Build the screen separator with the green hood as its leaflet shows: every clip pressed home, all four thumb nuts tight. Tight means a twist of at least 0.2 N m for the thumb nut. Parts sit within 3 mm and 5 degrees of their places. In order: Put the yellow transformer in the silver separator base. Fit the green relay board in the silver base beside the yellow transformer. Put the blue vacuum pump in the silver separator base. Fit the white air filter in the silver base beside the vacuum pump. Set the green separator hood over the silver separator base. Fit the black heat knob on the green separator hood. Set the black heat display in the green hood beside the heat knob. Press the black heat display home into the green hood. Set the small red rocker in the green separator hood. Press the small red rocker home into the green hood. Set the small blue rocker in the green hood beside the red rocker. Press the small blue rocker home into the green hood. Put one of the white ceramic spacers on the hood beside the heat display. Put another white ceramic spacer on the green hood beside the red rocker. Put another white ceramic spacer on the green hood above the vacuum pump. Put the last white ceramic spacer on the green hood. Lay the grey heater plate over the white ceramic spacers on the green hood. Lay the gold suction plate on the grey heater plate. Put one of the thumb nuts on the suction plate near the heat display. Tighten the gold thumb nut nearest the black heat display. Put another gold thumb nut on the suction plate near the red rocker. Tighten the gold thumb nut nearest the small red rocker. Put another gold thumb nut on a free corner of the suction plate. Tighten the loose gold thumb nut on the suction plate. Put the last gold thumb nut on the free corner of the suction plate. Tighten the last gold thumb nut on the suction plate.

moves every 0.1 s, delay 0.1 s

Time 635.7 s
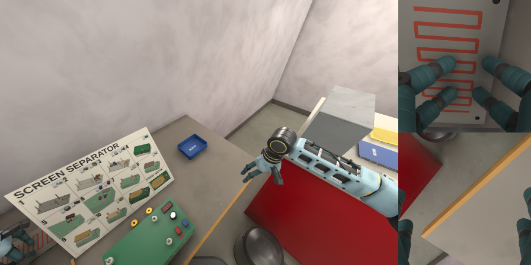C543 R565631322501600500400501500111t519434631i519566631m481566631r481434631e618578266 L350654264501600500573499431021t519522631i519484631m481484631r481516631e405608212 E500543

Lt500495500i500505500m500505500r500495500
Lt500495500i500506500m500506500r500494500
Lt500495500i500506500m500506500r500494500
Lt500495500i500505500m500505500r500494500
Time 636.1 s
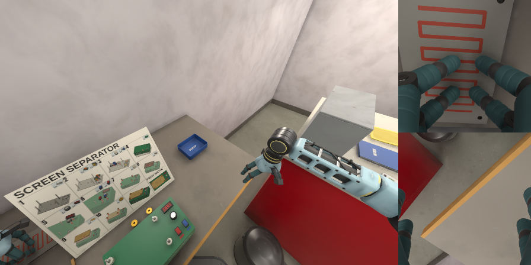C543 R565631322501600500400501500111t519434631i519566631m481566631r481434631e617578266 L350653264500600500573500431010t519516631i519490631m481489631r481511631e405608212 E500543

Lt500495500i500505500m500506500r500494500
Lt500501500i500496500m500497500r500503500
L500499500500503500500t500514500i500480500m500481500r500519500
L498499502500505501500t500526500i500468500m500469499r500531499
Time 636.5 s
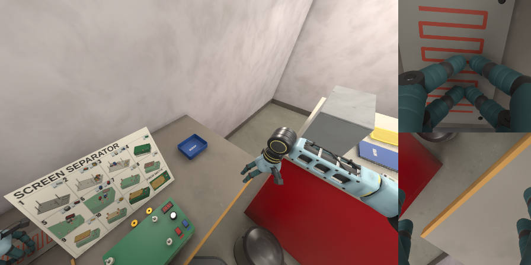C543 R565631322501600500400501500111t519434631i519566631m481566631r481434631e618578266 L350653264500600500573500431005t518513631i519492631m481491632r481508632e405608212 E500543

L496499503500505501500t500534499i500461499m500462499r500539499
L495499503t500537499i500460499m500460499r500541499
L495499504501502500500t500531498i500464497m500464497r500536497
L495499504m500476497r500524497
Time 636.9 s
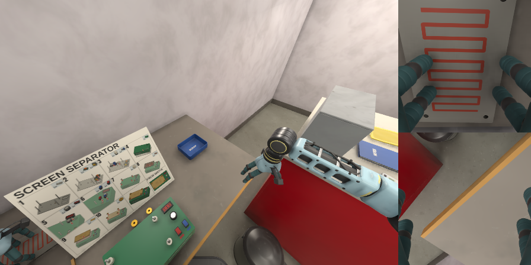C543 R565631322501600500400501500111t519434631i519566631m481566631r481434631e618578266 L348653265500600500569500428089t518554632i519449632m481449632r481551632e403607213 E500543

L496499503t500510498
L497500502m500495499
hold
Lt500501500
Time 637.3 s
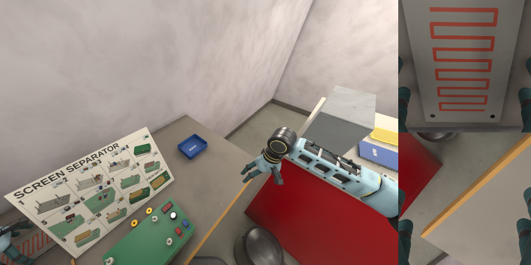C543 R565631322501600500400501500111t519434631i519566631m481566631r481434631e618578266 L347653266500600501569500427112t518568629i519432630m481432629r481568630e402607214 E500543

L500502500
L501506499
L501506499
hold
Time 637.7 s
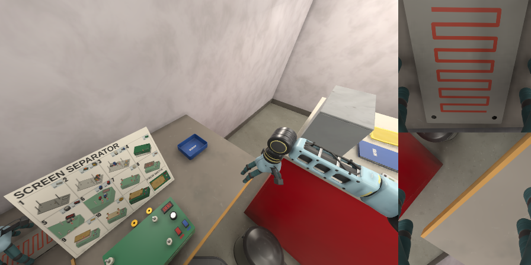C543 R565631322501600500400501500111t519434631i519566631m481566631r481434631e618578266 L347654267500600501569500427112t518569629i519431629m481431629r481569629e402607214 E500543

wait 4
L500500499
hold
hold
hold
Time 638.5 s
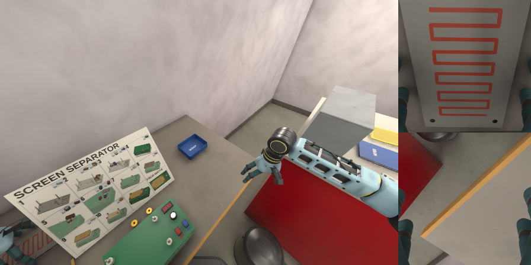C543 R565631322501600500400501500111t519434631i519566631m481566631r481434631e618578266 L347655267500600501569500427112t518569629i519431629m481431629r481569629e403607214 E500543

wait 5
L500500499
L500502499
L500503499
L501504499
L501504499
L501504499
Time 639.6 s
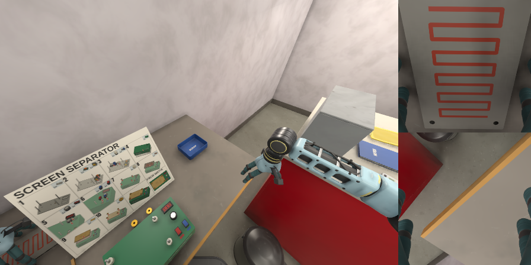C543 R565631322501600500400501500111t519434631i519566631m481566631r481434631e618578266 L347656267500600501569500427112t518569629i519431629m481431629r481569629e403607214 E500543

L500503499
L500503499
hold
hold
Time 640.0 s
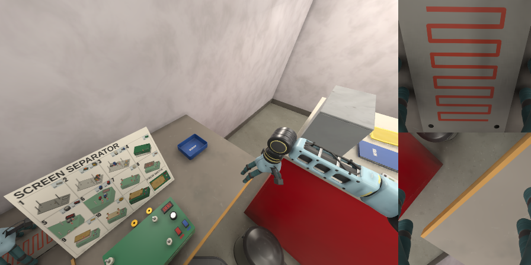C543 R565631322501600500400501500111t519434631i519566631m481566631r481434631e618578266 L347658267500600501569500427112t518569629i519431629m481431629r481569629e403607214 E500543

hold
Lt500495502i500504502m500505502r500497502
hold
Lr500496502
L500501499t500493501i500504501m500504501r500495501
Li500506501m500506501r500494501
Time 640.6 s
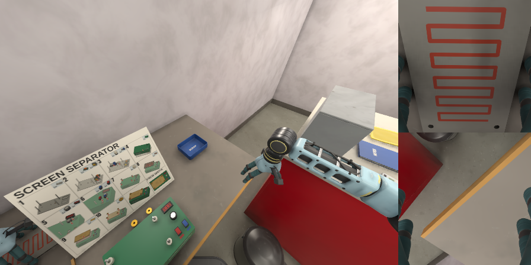C543 R565631322501600500400501500111t519434631i519566631m481566631r481434631e617578266 L347658267500600500569500427112t518566631i519434631m481434631r481567630e403607214 E500543

Li500506500m500506500r500496500
Lt500499500i500505500m500505500r500494500
Li500501500m500500501r500494500
Lm500500501r500493501
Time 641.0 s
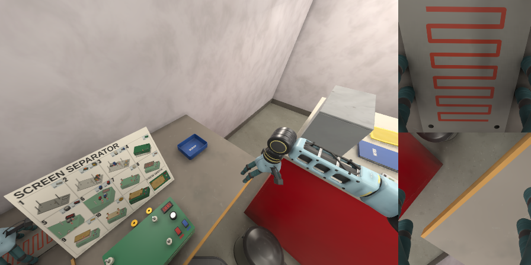C543 R565631322501600500400501500111t519434631i519566631m481566631r481434631e617578266 L347658267500600500569500427109t518563630i519437630m481437630r481563630e403607214 E500543

Lt500496501i500505502m500506502r500495502
Lt500492502i500512503m500513502r500491503
Li500513503m500514502r500490503
Lm500512502
Lr500489503
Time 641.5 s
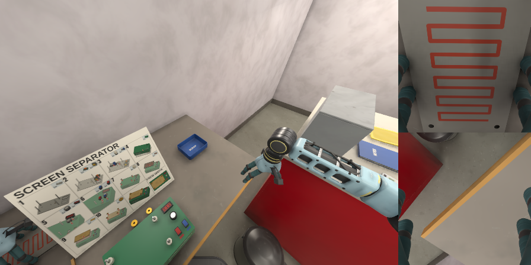C543 R565631322501600500400501500111t519434631i519566631m481566631r481434631e617578266 L346657267500600501569500427107t518562631i519439631m481439631r481562631e403607214 E500543

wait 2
L501500499
L501497499
L501495498
L502493497
L505492495
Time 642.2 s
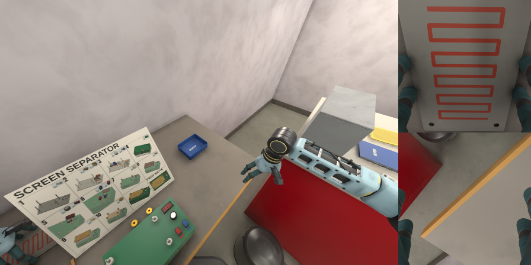C543 R565631322501600500400501500111t519434631i519566631m481566631r481434631e618578266 L347656266500600501569501427098t518558632i519443632m481444632r481558632e403607214 E500543

L507493492t500495501i500508501m500507501r500492501
L511494489500499500500t500496500i500505500m500505500r500494500
L514496486
L499500501500500500500t500497500i500503500m500504500r500496500
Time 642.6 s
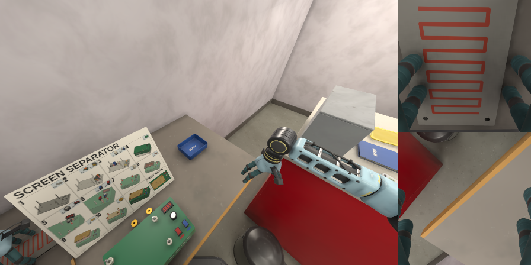C543 R565631322501600500400501500111t519434631i519566631m481566631r481434631e618578266 L350654263500600501569501428085t518552632i519451633m481451633r481549633e406608211 E500543

Lt500497500i500504500m500504500r500496500
L492501507t500497500m500504500
Lt500497500i500504500r500497500
Lt500497499i500503499m500503499r500497499
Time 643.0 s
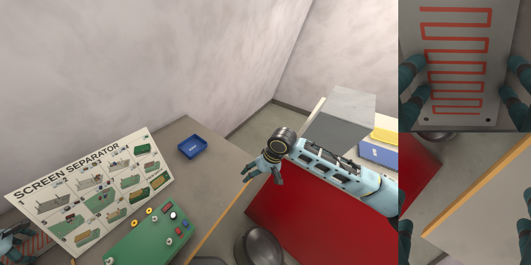C543 R565631322501600500400501500111t519434631i519566631m481566631r481434631e618578266 L348655265500600500569500428078t518549632i519455633m481455633r481545633e404607212 E500543

Lt500499499i500498498m500500499r500501498
Lt500499499i500499498m500500499r500501498
Lt500497499i500501499m500502499r500498499
Lt500496499i500503499m500503499
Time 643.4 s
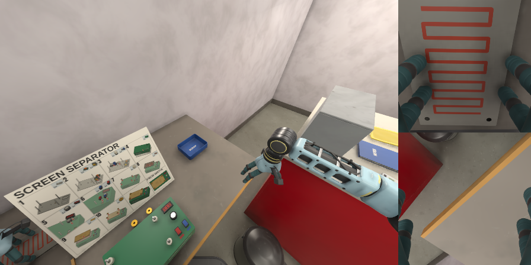C543 R565631322501600500400501500111t519434631i519566631m481566631r481434631e618578266 L348655265500600501569501428076t518547631i519455631m481456632r481545631e404607213 E500543

Lt500495500i500505500m500504500r500495500
Lt500494500i500505500m500505500r500495500
Lt500494500i500505500m500505500r500495500
Lt500495500i500505500m500505500r500495500
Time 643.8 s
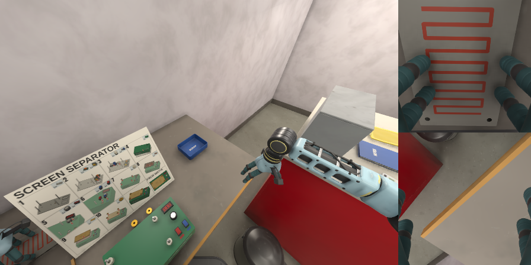C543 R565631322501600500400501500111t519434631i519566631m481566631r481434631e618578266 L348655265500600501569501428063t519540631i519460631m481461631r481540631e404607212 E500543

Lt500495500i500505500m500505500r500495500
Lt500495500i500505500m500505500r500495500
Lt500495500i500505500m500505500r500495500
Lt500495500i500505500m500505500r500495500
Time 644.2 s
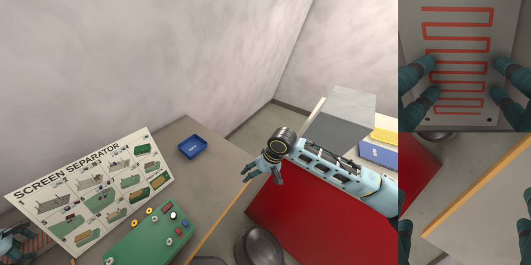C543 R565631322501600500400501500111t519434631i519566631m481566631r481434631e618578266 L348655265500600501569501428052t519534631i519466631m481467631r481534631e404607212 E500543

Lt500495500i500505500m500505500r500495500
Lt500495500i500505500m500505500r500495500
Lt500495500i500505500m500505500r500495500
Lt500495500i500505500m500506500r500495500
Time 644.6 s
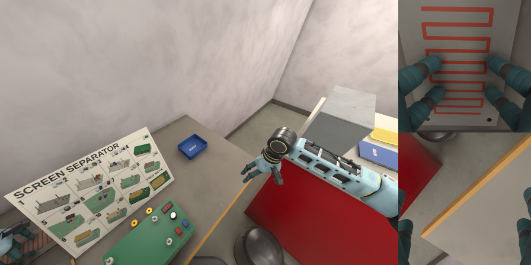C543 R565631322501600500400501500111t519434631i519566631m481566631r481434631e618578266 L348655265500600501569501428041t519528631i519471631m481472631r481529631e404607212 E500543

Lt500495500i500505500m500506500r500495500
Lt500495500i500505500m500506500r500494500
Lt500495500i500505500m500506500r500494500
Lt500495500i500505500m500506500r500494500
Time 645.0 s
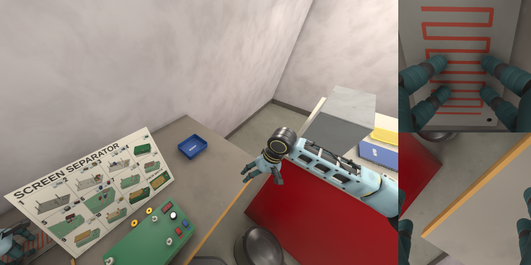C543 R565631322501600500400501500111t519434631i519566631m481566631r481434631e618578266 L348655265500600501569501428030t519522631i519476631m481478631r481524631e404607212 E500543

Lt500495500i500505500m500506500r500494500
Lt500495500i500505500m500506500r500494500
Lt500495500i500505500m500506500r500494500
Lt500495500i500505500m500506500r500494500
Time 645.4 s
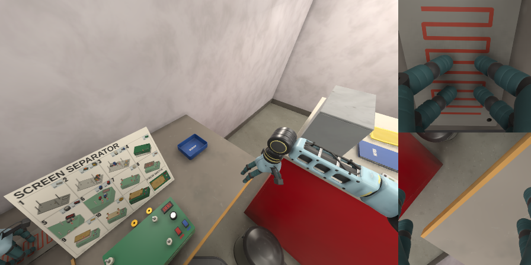C543 R565631322501600500400501500111t519434631i519566631m481566631r481434631e618578266 L348655265500600501569501428017t519516631i519482631m481486631r481516631e404607212 E500543

Lt500495500i500505500m500506500r500494500
Lt500500501i500499500m500501500r500500499
L500499500t500516500i500486500m500482500r500516500
L498499501t500529500i500474500m500470500r500529500
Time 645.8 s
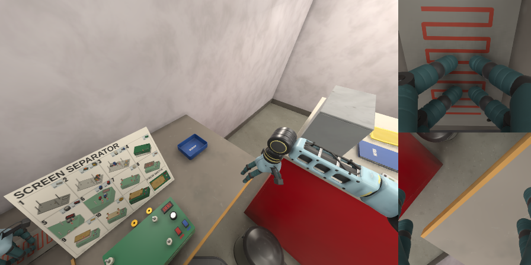C543 R565631322501600500400501500111t519434631i519566631m481566631r481434631e618578266 L348655265500600501569501428017t518516632i519482631m481487632r481515631e404607213 E500543

L497499502t500536500i500465500m500461500r500537500
L497499503t500532499i500467499m500465499r500534499
L498499503r500523499
L498499502i500488499
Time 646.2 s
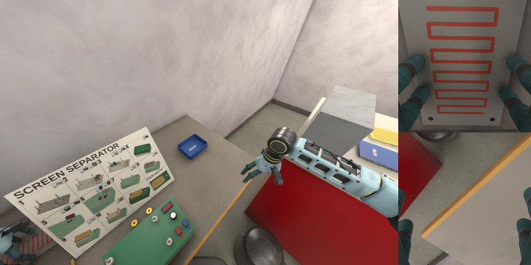C543 R565631322501600500400501500111t519434631i519566631m481566631r481434631e618578266 L347655266500600500569500428093t518555631i519446631m481446632r481553632e403607214 E500543

hold
L499500500t500501500
hold
hold
hold
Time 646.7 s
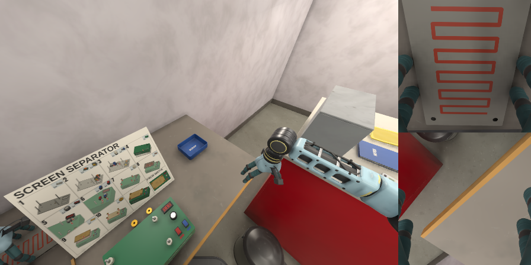C543 R565631322501600500400501500111t519434631i519566631m481566631r481434631e618578266 L347655267500600501569501428101t518558631i519441631m481442631r481558631e402607214 E500543

hold
L501500499
L501502499
L500503499
L500504499
L500503499
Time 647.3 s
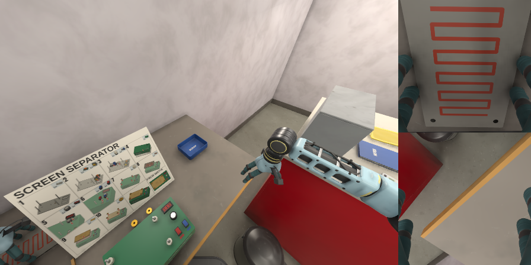C543 R565631322501600500400501500111t519434631i519566631m481566631r481434631e618578266 L347656267500600501569500428101t518558631i519441631m481442631r481558631e402607214 E500543

L500503500
L500503500
L501504500
L500499499
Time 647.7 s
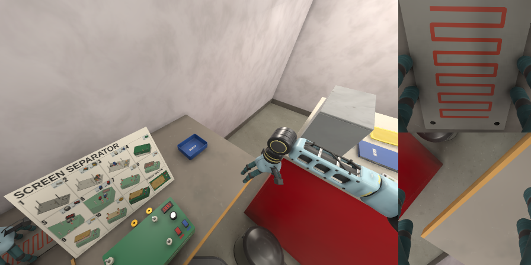C543 R565631322501600500400501500111t519434631i519566631m481566631r481434631e617578266 L346656267500600500569500428101t518559631i519441631m481442631r481559631e402607215 E500543

L500499499
hold
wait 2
Lt500499501
Lt500494501i500505500m500505500r500494501
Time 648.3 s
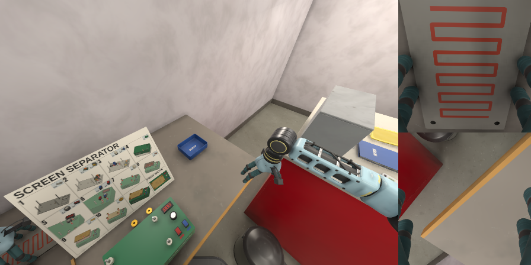C543 R565631322501600500400501500111t519434631i519566631m481566631r481434631e618578266 L346656267500600500569500428101t518559631i519441631m481442631r481559631e402607215 E500543

L501501499r500494500
Lt500495500i500505500m500505500
L500502499t500496500i500505500m500505500r500495500
L500503499t500496500i500505500m500505500r500494500
Lt500495500i500505500m500505500r500494500
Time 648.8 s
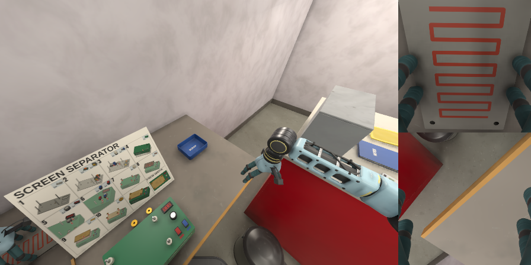C543 R565631322501600500400501500111t519434631i519566631m481566631r481434631e617578266 L346656267500600500569500428090t518554631i519447631m481448631r481553631e402607215 E500543

Lt500495500i500505500m500505500r500494500
Lt500495500i500506500m500506500r500494500
Lt500494500i500506500m500501500r500498500
Lt500496501i500506501m500506501r500493501
Lt500488501i500517501m500517501r500482501
L500503499t500481501i500527500m500527500r500472500
Lt500480500i500530499m500530499r500469499
hold
Lt500480500
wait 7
L499498500
L500496500
L500493500
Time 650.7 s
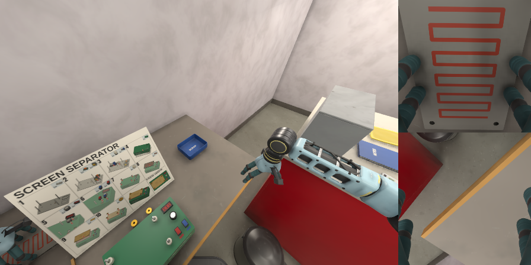C543 R565631322500600500400500500111t519434631i519566631m481566631r481434631e617578266 L346656267500600500569500428086t518551631i519449631m481449631r481551630e402607215 E500543

L501491498
L503490496
L506491494
L510493490
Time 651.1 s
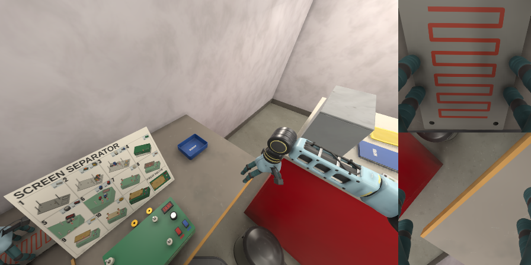C543 R565631322501600500400501500111t519434631i519566631m481566631r481434631e618578266 L347654266500600501569501428086t518551631i519449631m481449631r481551631e403607213 E500543

L515496486
L521497480
L527498475500499499500
L533498470
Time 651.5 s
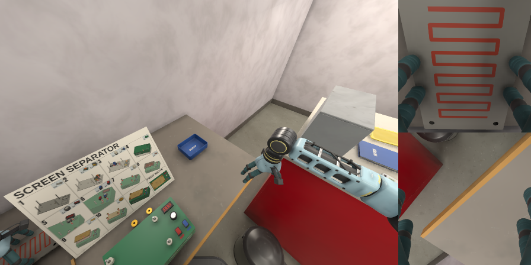C543 R565631322501600500400501500111t519434631i519566631m481566631r481434631e618578266 L351653263500600501569501428086t518551631i519449631m481449631r481551631e406608210 E500543

L538498466500498499500
L541498463
L541498462500498500500
L539498464
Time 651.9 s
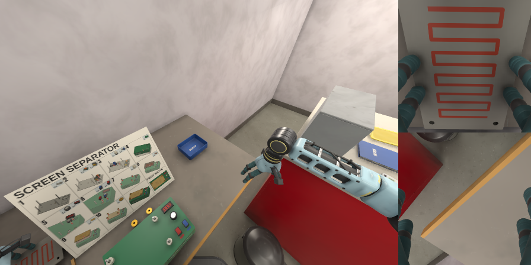C543 R565631322501600500400501500111t519434631i519566631m481566631r481434631e618578266 L364652251500600501570501429086t518551631i519449631m481449631r481551631e421609198 E500543

L535499467499498499500
L529500473
L522501478
L516501484
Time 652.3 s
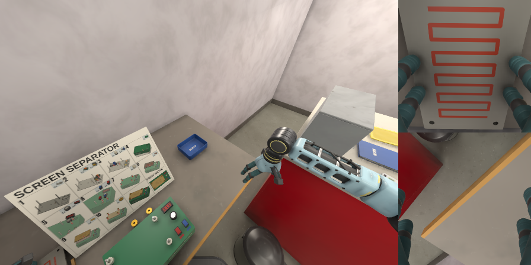C543 R565631322501600500400501500111t519434631i519566631m481566631r481434631e617578266 L373652242500600501571501430086t518551631i519449631m481449631r481551631e430607192 E500543

L511501489
L507501494
L504502496
L502504498
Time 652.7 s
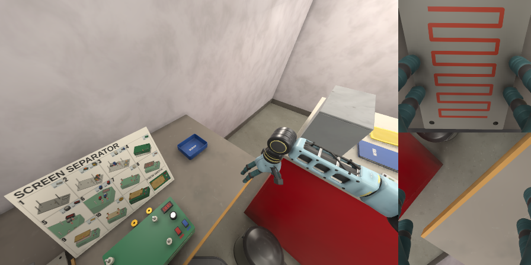C543 R565631322501600500400501500111t519434631i519566631m481566631r481434631e617578266 L378653238500600500572500430086t518551631i519449631m481449631r481551631e436606189 E500543

L500504499
L500504500
L500503500
hold
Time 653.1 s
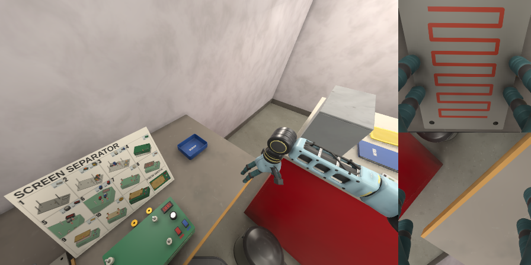C543 R565631322501600500400501500111t519434631i519566631m481566631r481434631e617578266 L378654238501600500572500430086t518551631i519449631m481449631r481551631e436606189 E500543

hold
hold
L500499500
hold
hold
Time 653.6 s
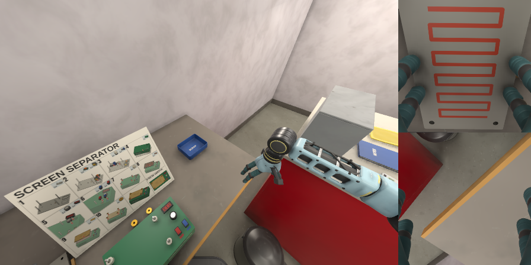C543 R565631322501600500400501500111t519434631i519566631m481566631r481434631e617578266 L378654238500600500572500430086t518551631i519449631m481449631r481551631e436606189 E500543

hold
L500500499
L500501499t500487502i500523501m500523501r500477501
L500502499t500502502i500503503m500503503r500497503
Lt500515500i500486500m500486500r500514500
Lt500516499i500482498m500482498r500518498
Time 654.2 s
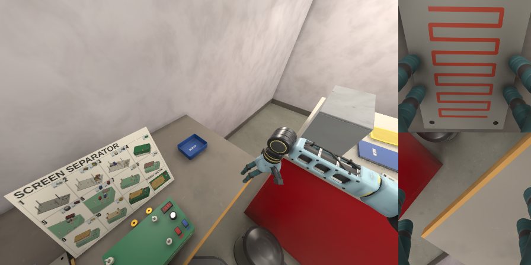C543 R565631322500600500400500500111t519434631i519566631m481566631r481434631e617578266 L378654238500600500572500430090t518554632i519448633m481448633r481551632e436606189 E500543

Lt500518496i500480496m500480496r500521496
Lt500508498i500485496m500485496r500515496
Lt500502499i500496499m500496499r500504499
Li500502500m500502500r500498500
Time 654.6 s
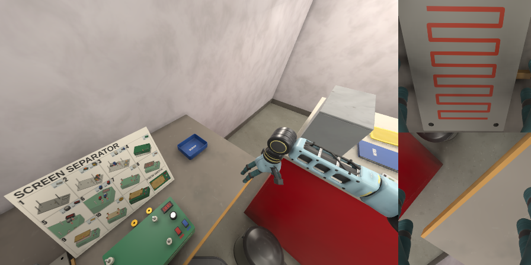C543 R565631322501600500400501500111t519434631i519566631m481566631r481434631e618578266 L378655238501600500572500430112t518570629i519428629m481428629r481572629e437606189 E500543

Li500504501m500504501r500496501
hold
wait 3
L500501499
L500502499
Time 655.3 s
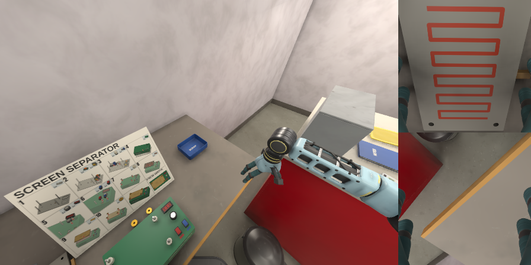C543 R565631322501600500400501500111t519434631i519566631m481566631r481434631e617578266 L378655238501600500572500430112t518568630i519432630m481431630r481568630e436606189 E500543

L500504499
L500505500
L500506500
L500505500
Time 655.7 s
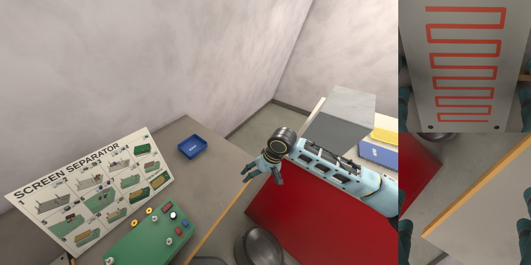C543 R565631322501600500400501500111t519434631i519566631m481566631r481434631e617578266 L378656238501600500572500430112t518568630i519432630m481431630r481568630e437606189 E500543

L500505499
L500504499
L500504499
L500503499
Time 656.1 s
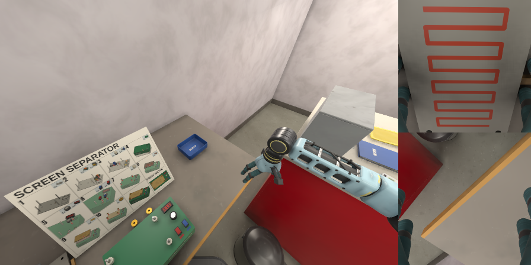C543 R565631322501600500400501500111t519434631i519566631m481566631r481434631e617578266 L378658238501600500572500430112t518568630i519432630m481431630r481568630e437606189 E500543

L500503499
L500500499t500499501i500504502m500504502r500498501
Lt500495502i500509504m500510504r500493503
Lt500493503i500513505m500513505r500489504
Lt500492503r500488504
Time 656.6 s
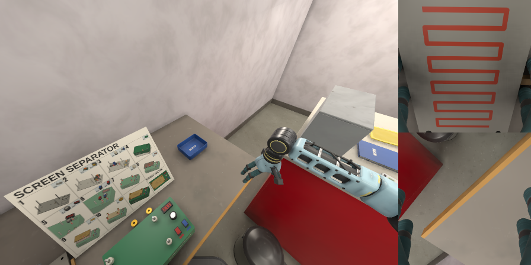C543 R565631322500600500400500500111t519434631i519566631m481566631r481434631e617578266 L378658238500600500572500430112t518566631i519434631m481434631r481566631e437606189 E500543

Lt500492503i500513503m500513503r500488504
hold
Lt500494502r500490503
Lt500490503i500518504m500518504r500483505
Lt500487503i500522504m500523504r500478505
Lt500486503i500522504
Li500523504m500523504
hold
